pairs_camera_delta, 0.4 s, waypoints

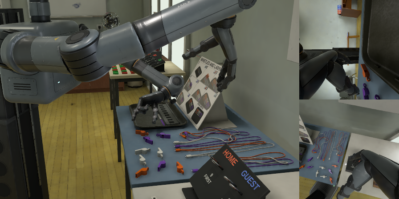R 147 -83 838, -56 61 56, 80 57 18, 96, tips 17 -13 122, 29 106 123, 6 107 125, -18 107 121. L -27 84 1358, -24 84 -48, 97 17 -18, 52, tips 16 0 124, 28 -92 125, 6 -44 75, -13 -40 66. Base. Camera 558, -1 -95 -30

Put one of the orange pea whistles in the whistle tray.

R: position x=+0 y=+0 z=+0 thumb thumb_x=+0 thumb_y=+0 thumb_z=+0 index index_x=+0 index_y=+0 index_z=+0 middle middle_x=+0 middle_y=+0 middle_z=+0 ring ring_x=+0 ring_y=+0 ring_z=+0 | L: position x=-6 y=+53 z=+8 rotation rx=-0.6 ry=+5.5 rz=+1.3 thumb thumb_x=+0 thumb_y=+0 thumb_z=+0 index index_x=+0 index_y=+0 index_z=+0 middle middle_x=+0 middle_y=+0 middle_z=+0 ring ring_x=+0 ring_y=+0 ring_z=+0 | base forward=+0 left=+0 turn_left=+0.0
